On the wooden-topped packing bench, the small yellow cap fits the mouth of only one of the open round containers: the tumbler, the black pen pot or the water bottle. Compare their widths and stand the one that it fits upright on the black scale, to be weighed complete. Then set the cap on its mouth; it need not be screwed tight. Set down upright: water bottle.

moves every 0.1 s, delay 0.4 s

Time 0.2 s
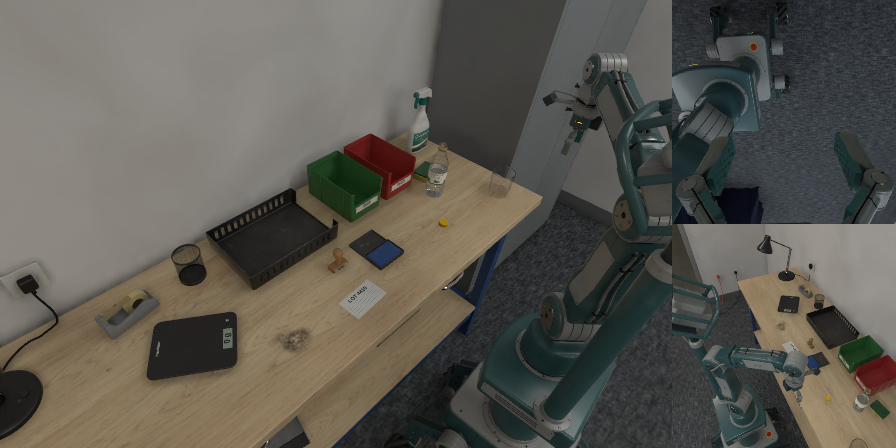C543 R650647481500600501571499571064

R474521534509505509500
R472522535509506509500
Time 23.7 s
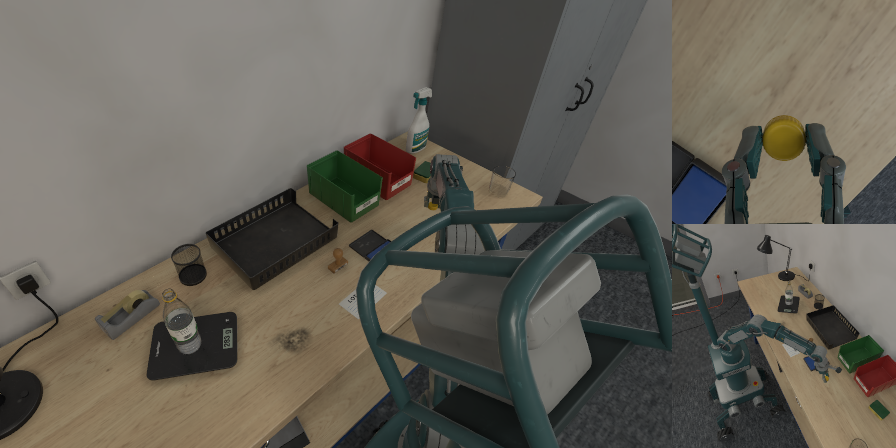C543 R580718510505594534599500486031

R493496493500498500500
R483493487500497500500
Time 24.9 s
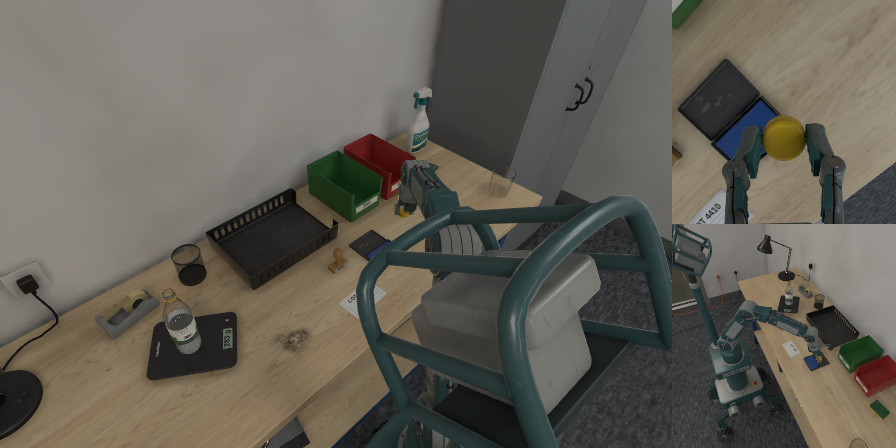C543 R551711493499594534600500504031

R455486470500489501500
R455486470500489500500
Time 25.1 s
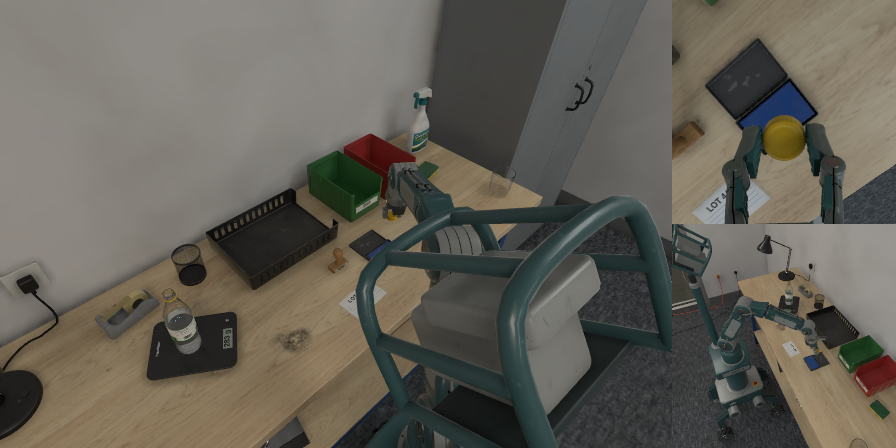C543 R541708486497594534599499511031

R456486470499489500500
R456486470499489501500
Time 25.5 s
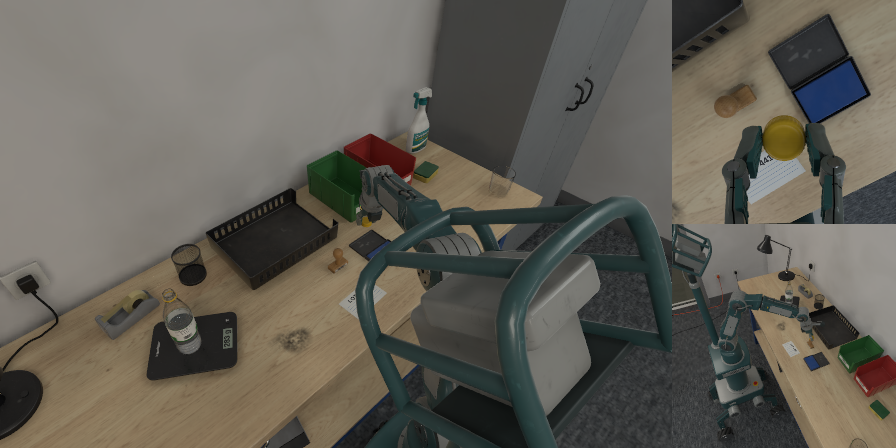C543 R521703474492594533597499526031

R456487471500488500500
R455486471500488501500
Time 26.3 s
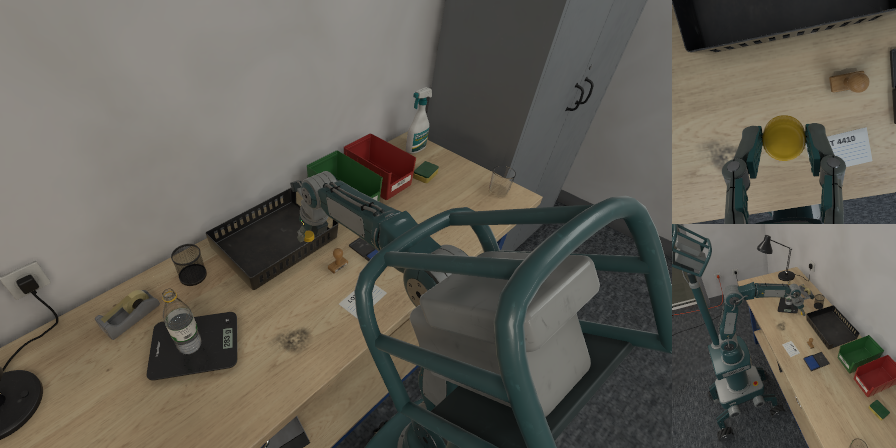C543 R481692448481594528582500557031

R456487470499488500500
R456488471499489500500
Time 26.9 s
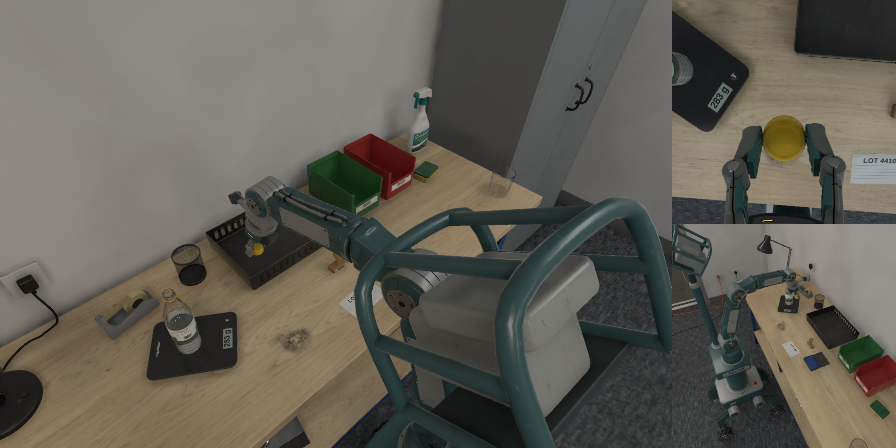C543 R451684429475594522564500577031

R456496471500490501500
R456499471500491500500
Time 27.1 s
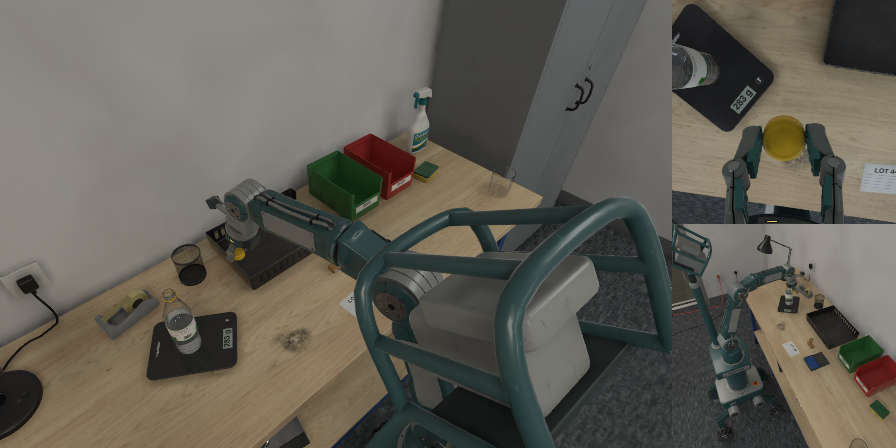C543 R440682423473594520558500581031

R460502473500492500500
R466505477499493501500
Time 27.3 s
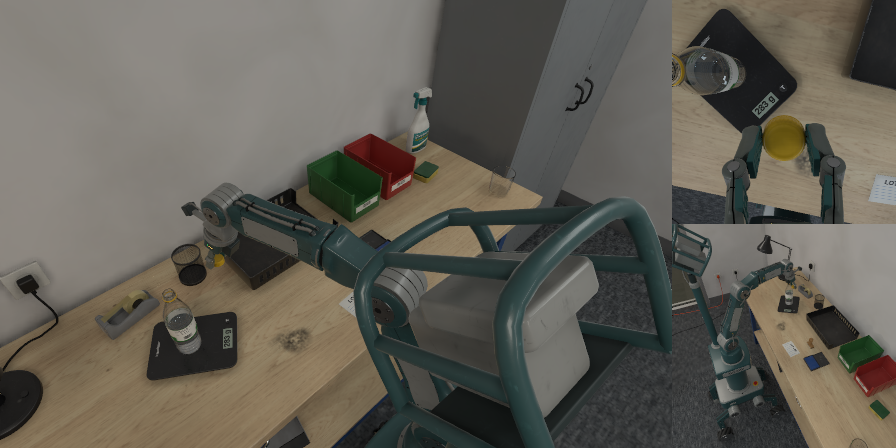C543 R430680417471594518552500585031

R478509485
R491510493500498501500
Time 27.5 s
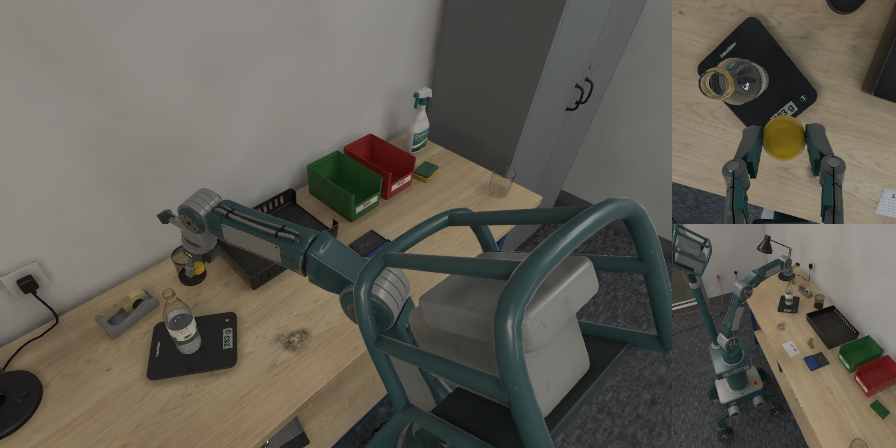C543 R420680410470594516545500589031

R499505498
R501501500
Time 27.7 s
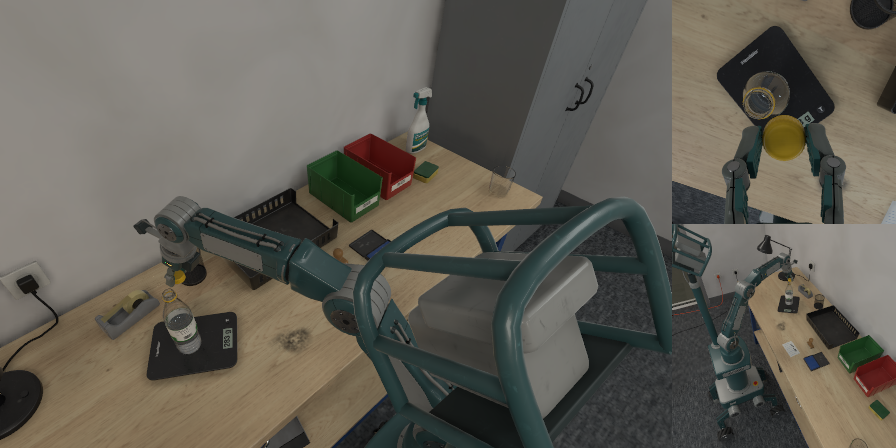C543 R411681404469594514540499592031

R502499500
hold
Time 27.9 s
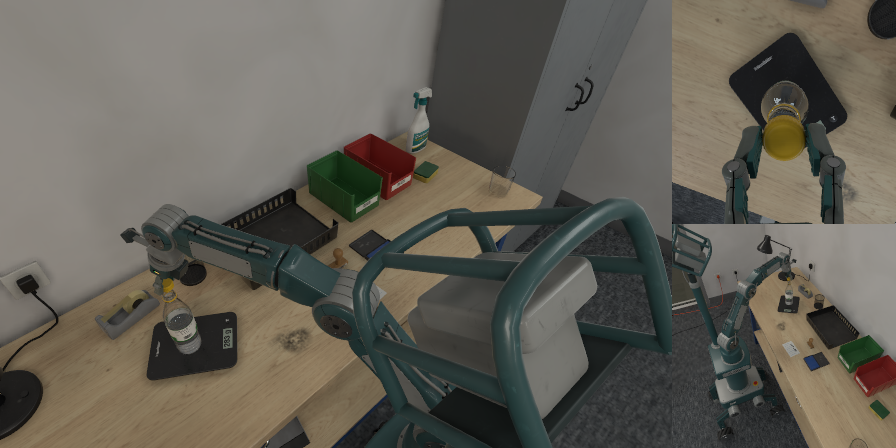C543 R407683402469594513538500592031

hold
R502501501
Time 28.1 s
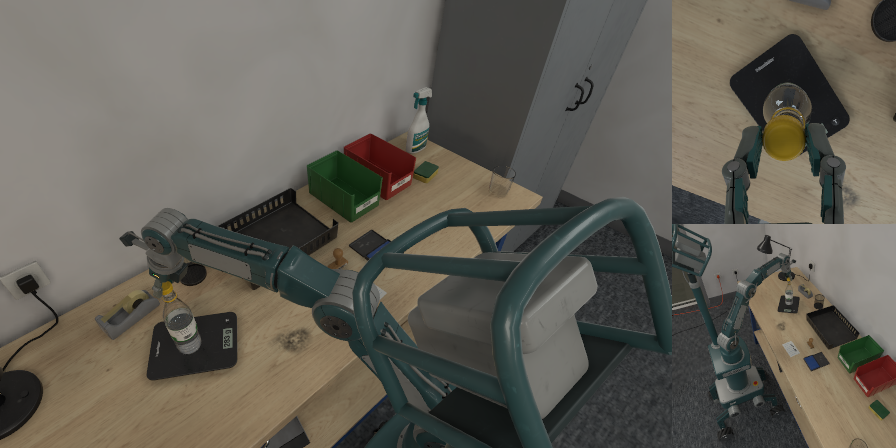C543 R406685401468594513537500593031

R502504502
R502505502
R502503501
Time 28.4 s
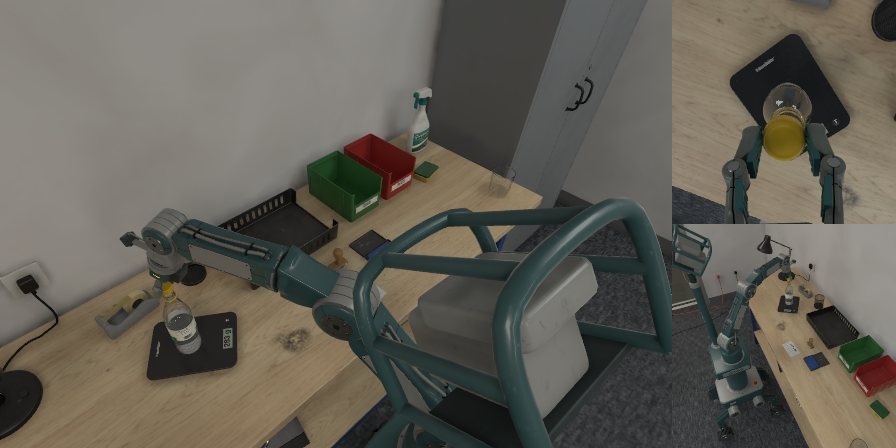C543 R406685401468594513537500593031

R502501500
hold
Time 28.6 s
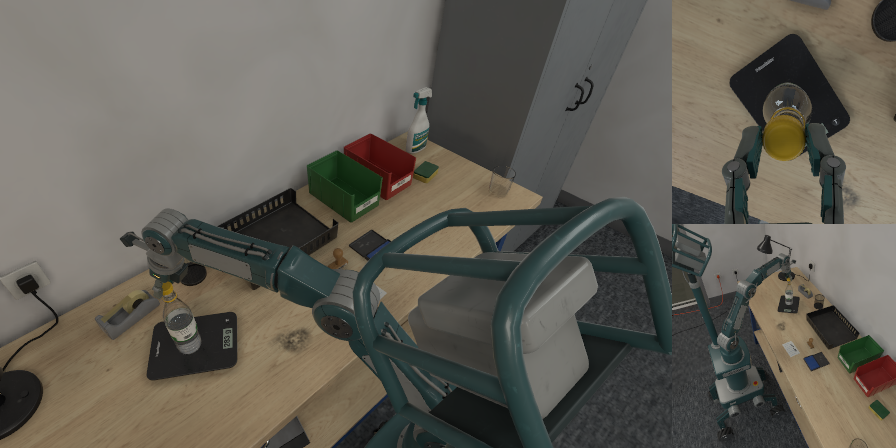C543 R406685402468594513538500593031

hold
hold
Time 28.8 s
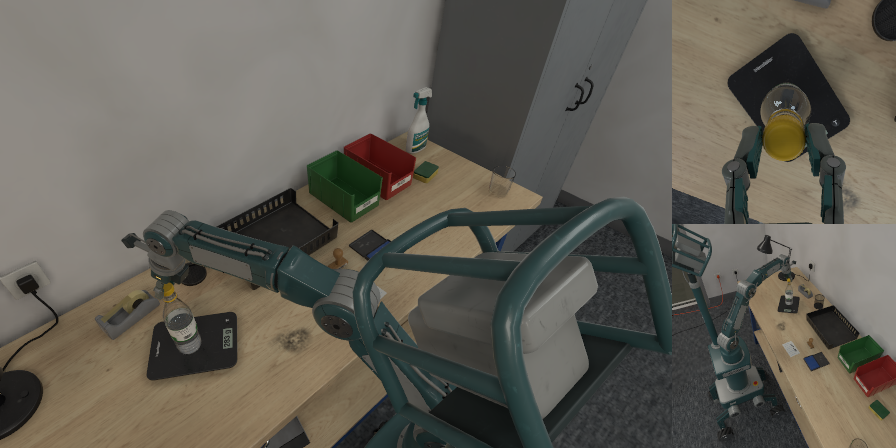C543 R406687402468594513538500593031

hold
R502498500
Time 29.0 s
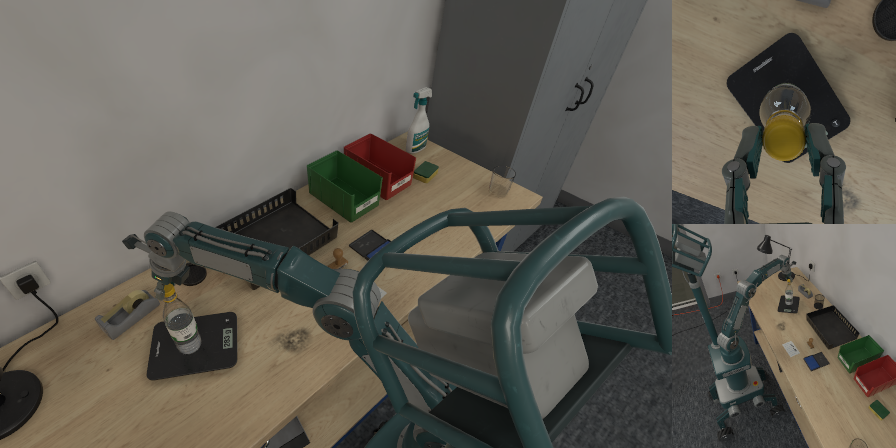C543 R406687402468594513538500593031

R503498501
hold
R503498501
hold
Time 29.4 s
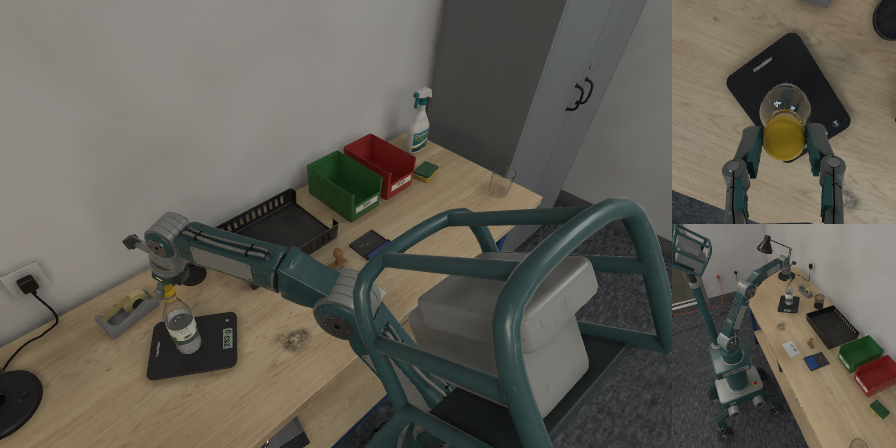C543 R406687402468594513538500593031

hold
R500499499
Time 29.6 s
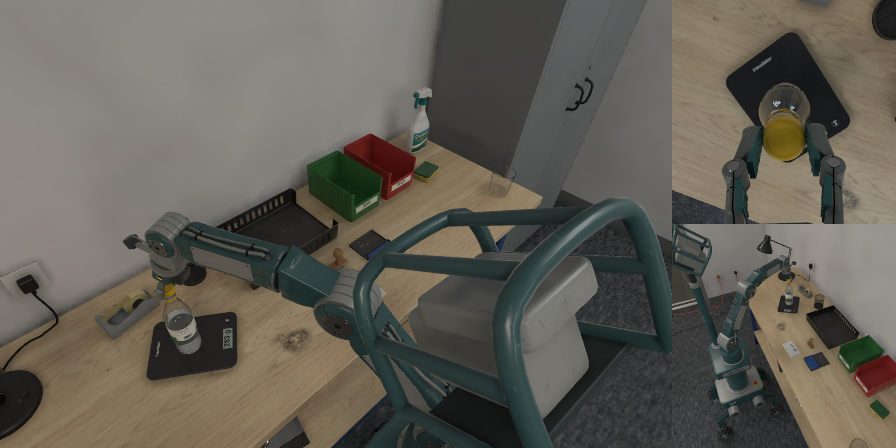C543 R407687402468594513538500593031

R500499498
hold
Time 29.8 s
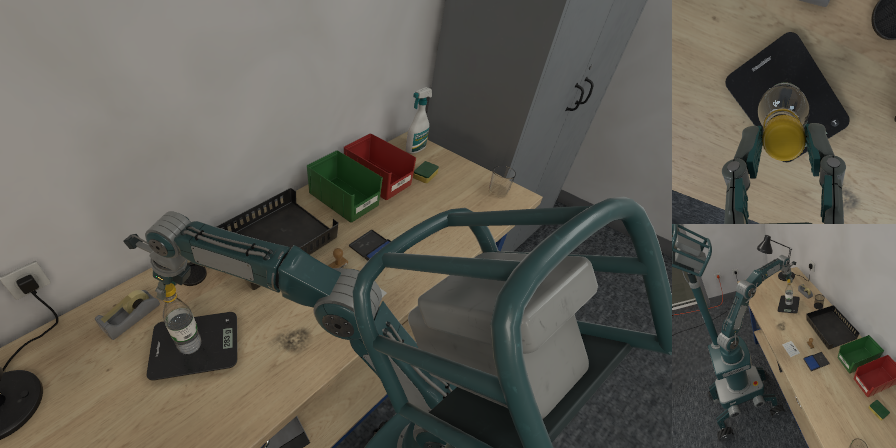C543 R407687403468594513538500593031

hold
R501498500
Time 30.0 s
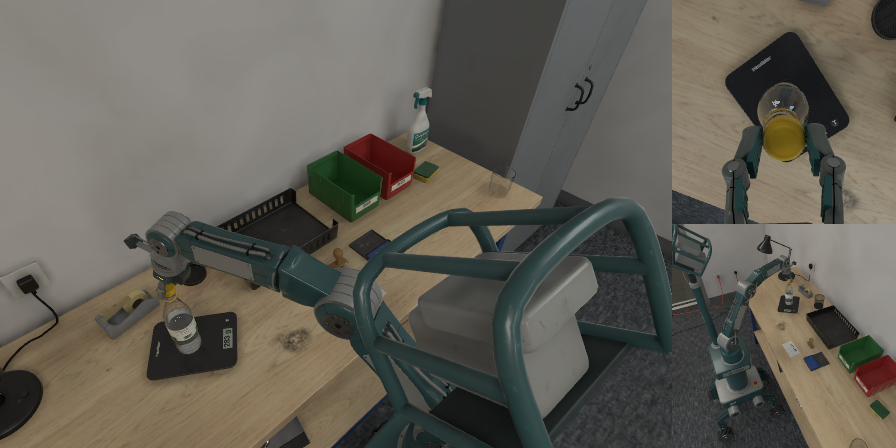C543 R407687403468594513538500593031

hold
hold
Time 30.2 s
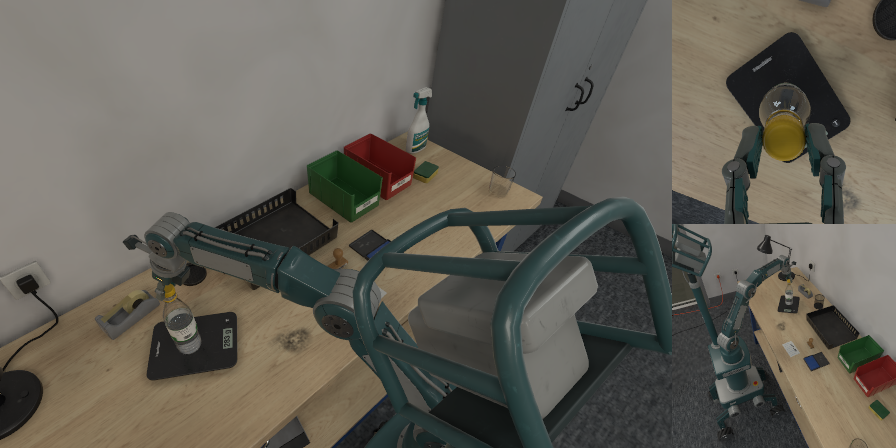C543 R406688402468594513538500593031

R502499500
R502501500
R502503500
R501504500
R501502500
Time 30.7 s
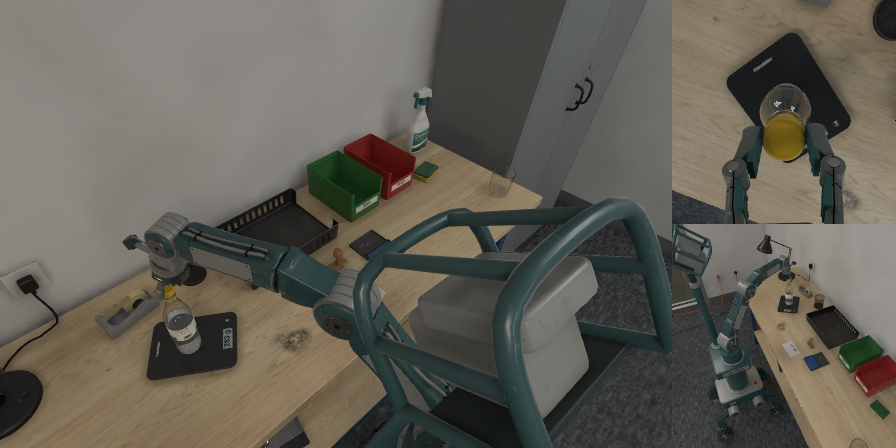C543 R406688402468594513538500593031

hold
hold
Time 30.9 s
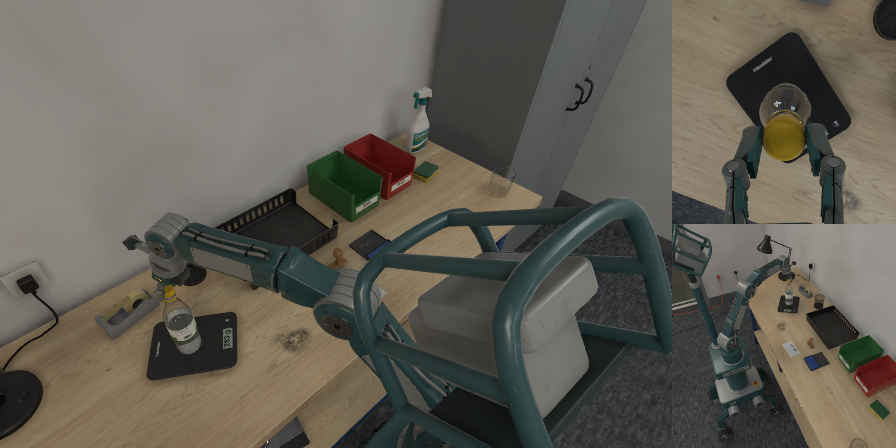C543 R406688402468594513538500593031

R502498500500500500521
hold
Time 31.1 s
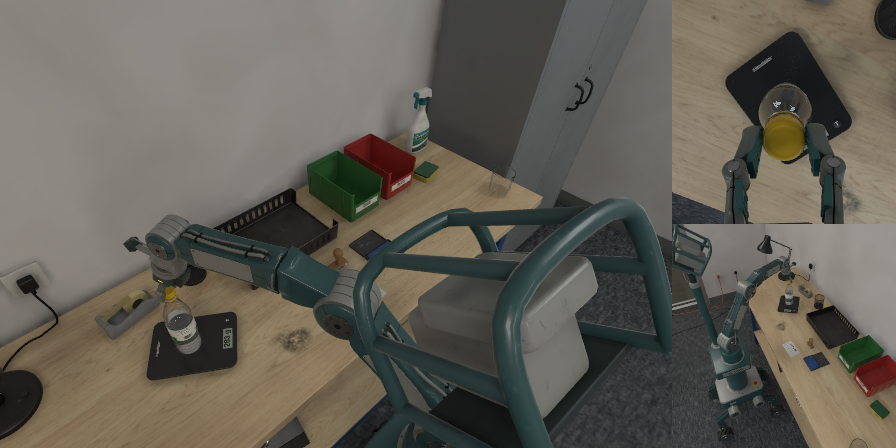C543 R406689402468594513538500593031

hold
hold
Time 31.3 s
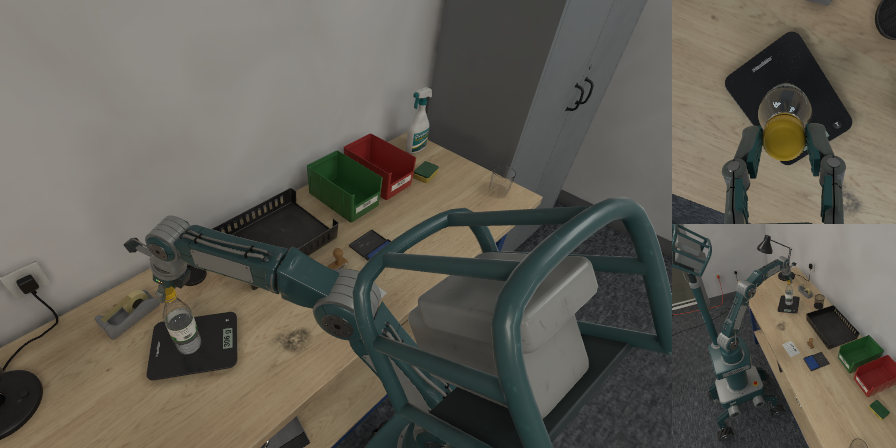C543 R406690402468594513538500593031

hold
hold
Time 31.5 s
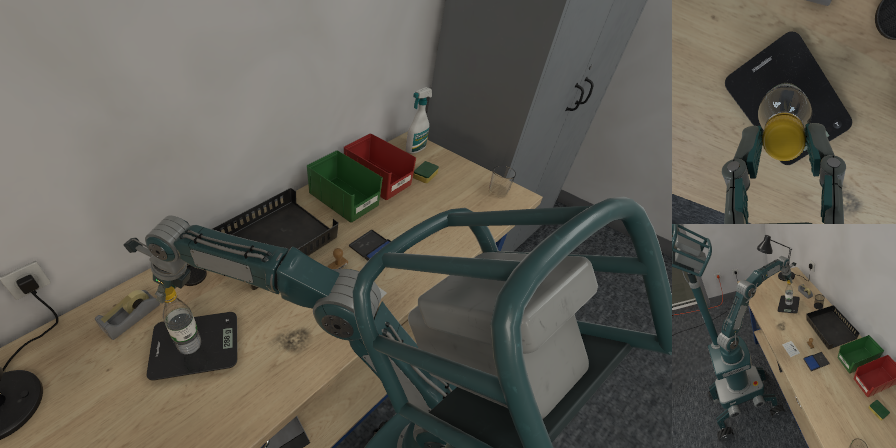C543 R406690402468594513538500593033

R503495499
R505488499
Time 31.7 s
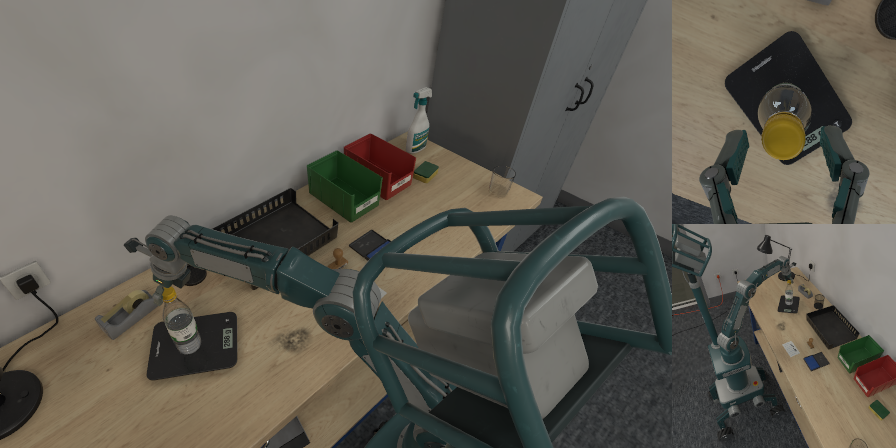C543 R406690402468594513538500593052

R510481497
R517476494
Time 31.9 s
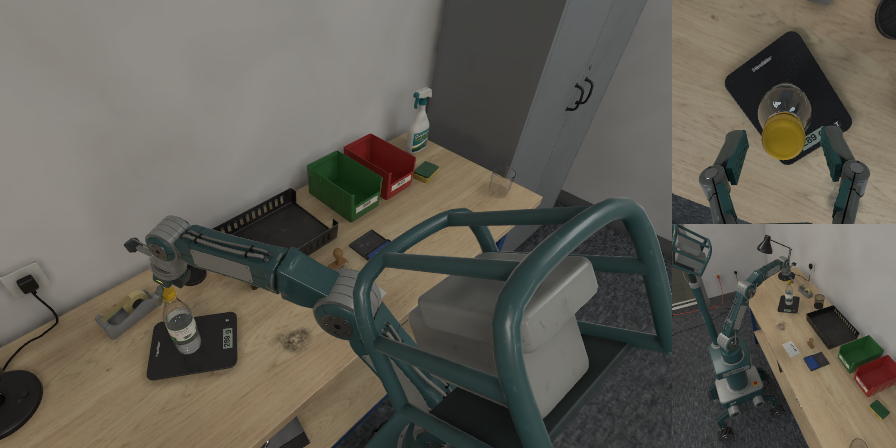C543 R406690402468594513538500593052

R526476490
R535480487
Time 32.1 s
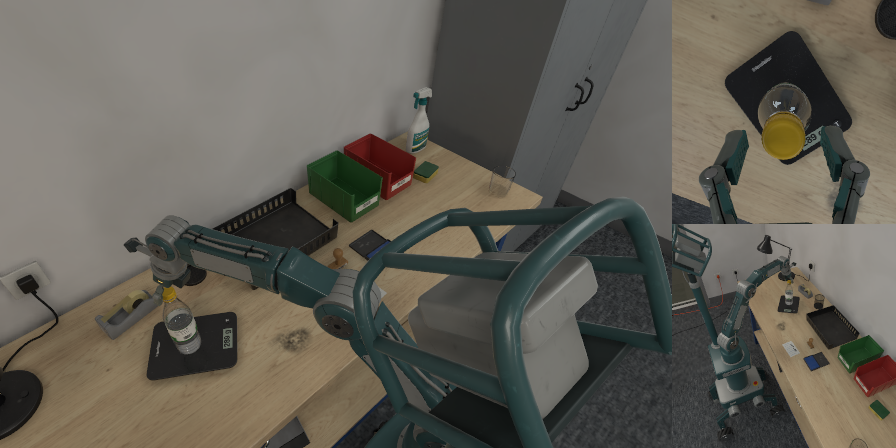C543 R407689402469594513538500593052

R538484486
R534487487
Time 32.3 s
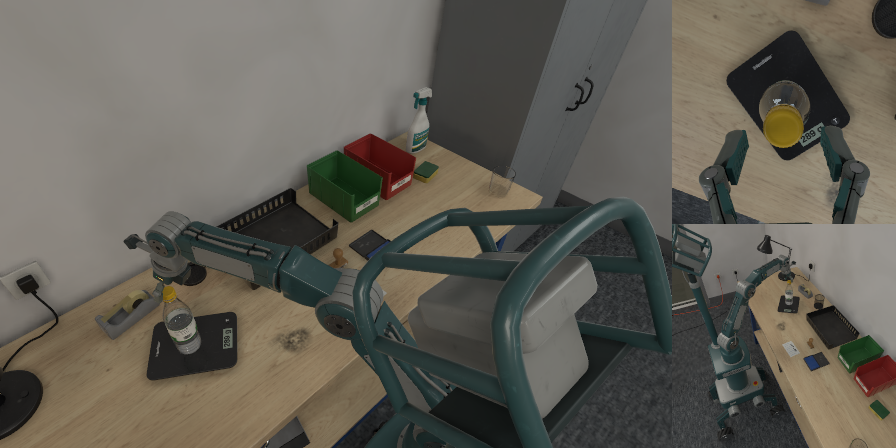C543 R408686401468594513538500593052

R526490490
R518493493
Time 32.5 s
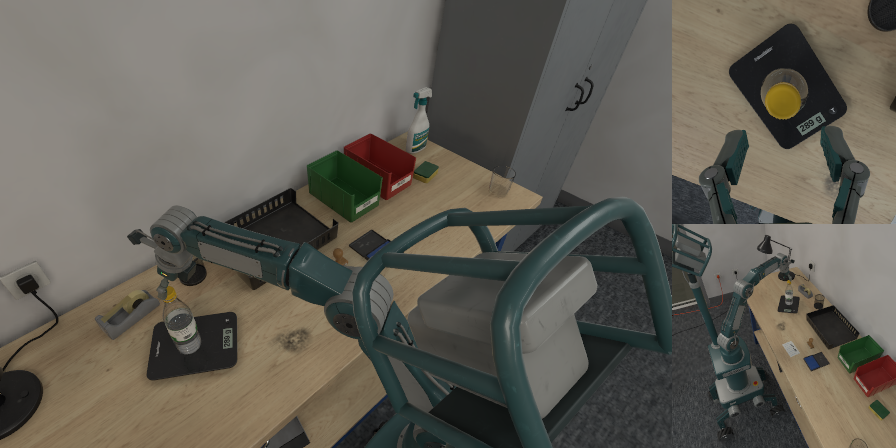C543 R413681399468594513538500593052

R512495496
hold
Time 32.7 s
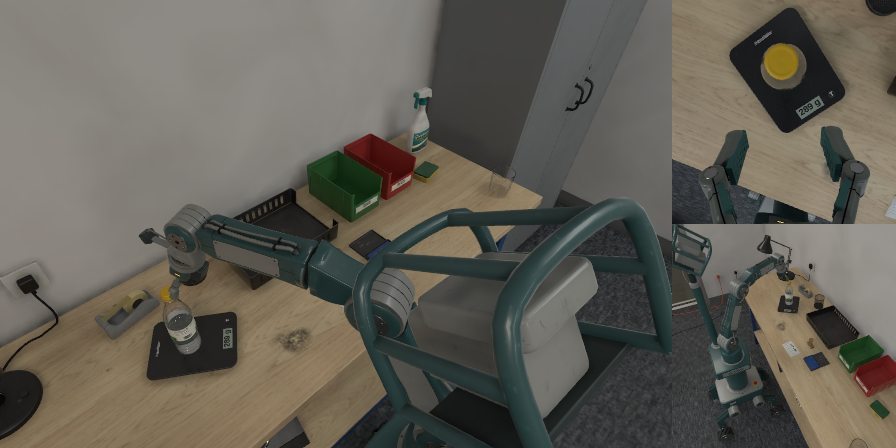C543 R421677396468594513538500593052

hold
hold
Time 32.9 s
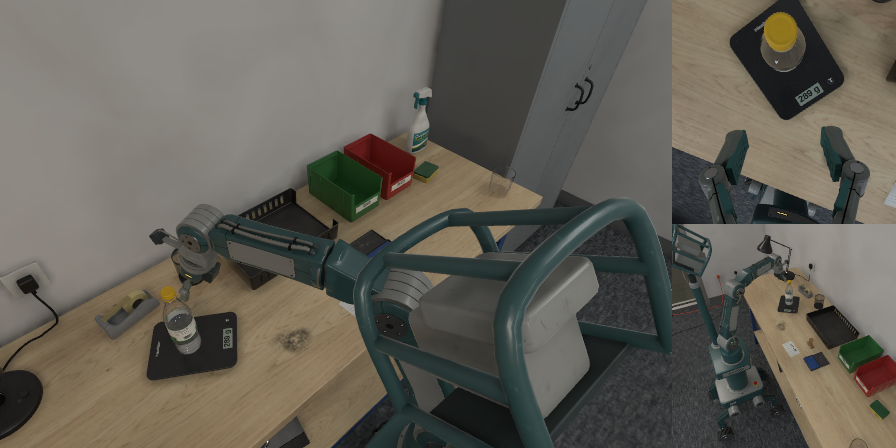C543 R427676394468594513538500593052

hold
hold
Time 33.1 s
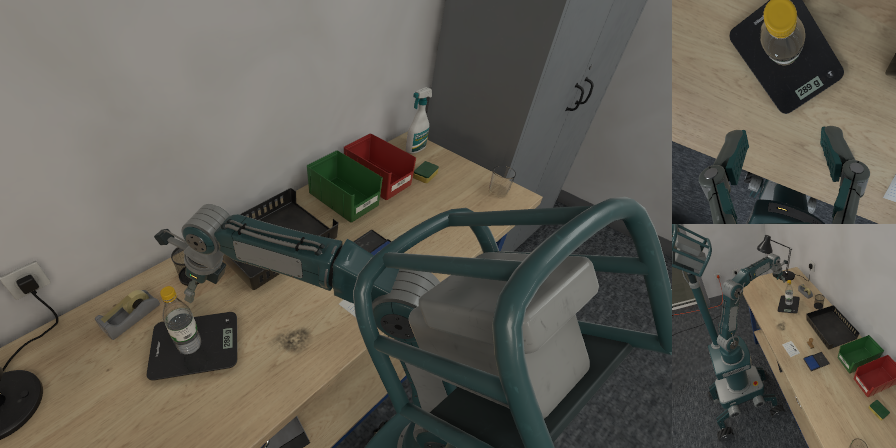C543 R429675393468594513538500593052

hold
hold
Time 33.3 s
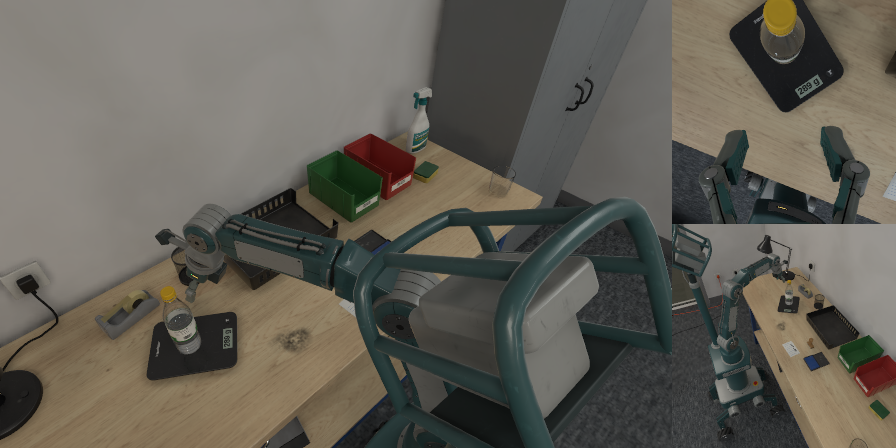C543 R430675393468594513538500593052

hold
hold
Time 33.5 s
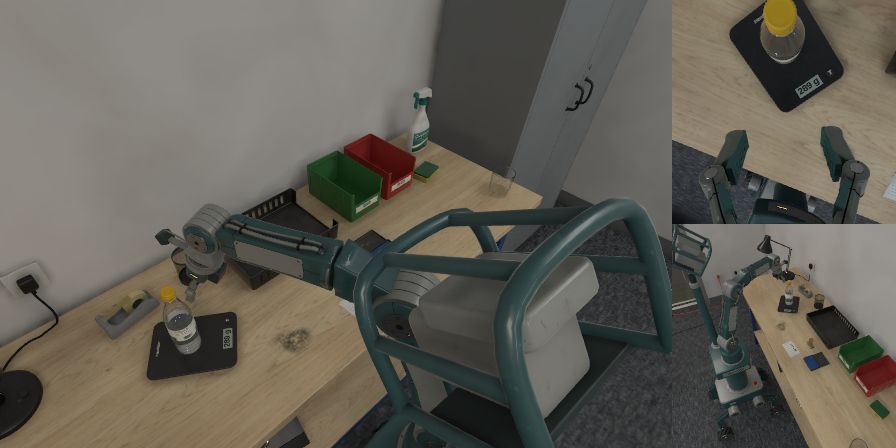C543 R429675393468594513538500593052

hold
hold
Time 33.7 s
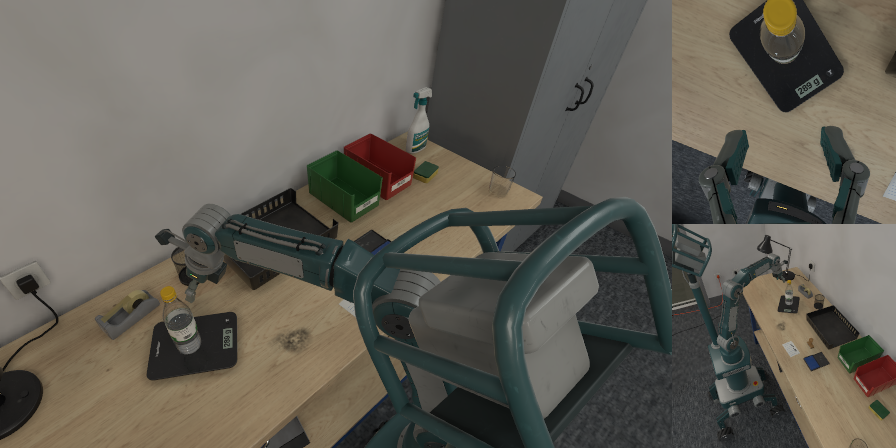C543 R429675393468594513538500593052

hold
hold
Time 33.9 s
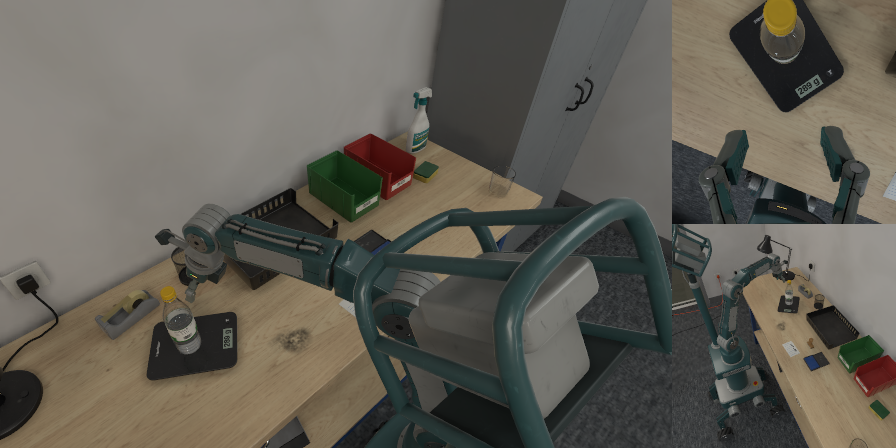C543 R429675393468594513538500593052

hold
hold
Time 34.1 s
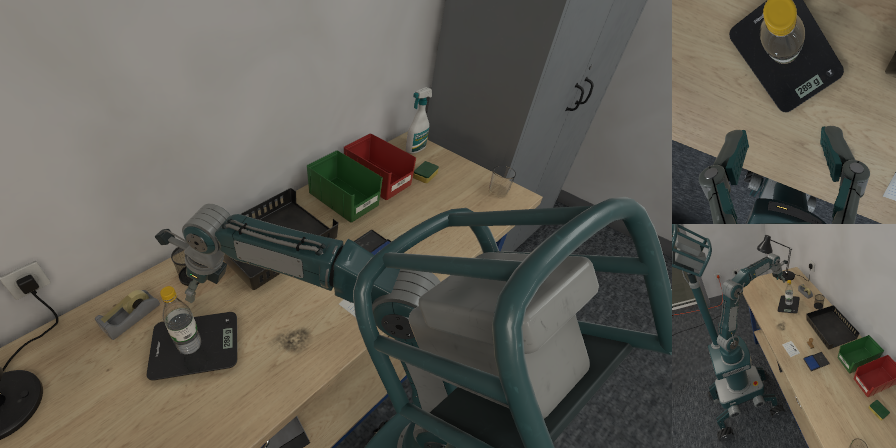C543 R429675393468594513538500593052

done
